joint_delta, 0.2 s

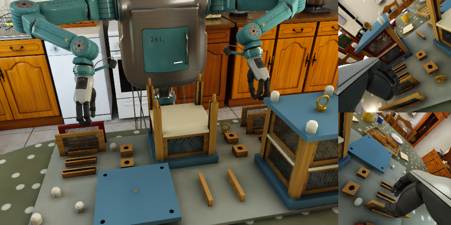R joints 102 65 -112 119 50 -66 81, 481 -309 156, -9 2 -100, 96 -26 -10, 28, tips 15 26 124, 21 69 125, 4 69 125. L joints 110 64 -123 131 44 -69 95, 439 276 157, -7 -2 -100, -97 -24 7, 4, tips 17 -42 120, 21 -57 122, 4 -65 123. Torso joints 300. Base. Camera 1287 -175 591, -87 13 -48, 17 99 -3

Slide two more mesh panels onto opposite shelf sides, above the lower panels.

R494591476499463631354498t500501500i500499500m500500500 L475626497513436604335524t498517505i500489503m500497502 T499 B500500500
